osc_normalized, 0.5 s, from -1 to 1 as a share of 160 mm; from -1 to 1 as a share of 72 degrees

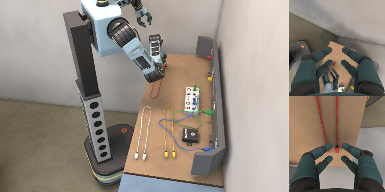R 412 34 60, 27 21 -94, -77 63 -8, 22, tips 19 -19 131, 19 19 131, -19 19 131, -19 -19 131. L 422 258 249, 41 1 -91, 90 -17 40, 22, tips 19 19 131, 19 -19 131, -19 -19 131, -19 19 131. Base. Camera -302 -1285 1062, 31 68 -66, 91 -42 -2

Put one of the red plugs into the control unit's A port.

[0.044, 0.033, -0.054, -0.105, 0.139, -0.007, 0.60, 0.000, 0.000, 0.000, 0.000, 0.000, 0.000, 0.000, 0.000, 0.000, 0.000, 0.000, 0.000, -0.001, -0.002, 0.001, 0.000, 0.000, 0.000, 0.60, 0.000, 0.000, 0.000, 0.000, 0.000, 0.000, 0.000, 0.000, 0.000, 0.000, 0.000, 0.000, 0.000, 0.000, 0.000]
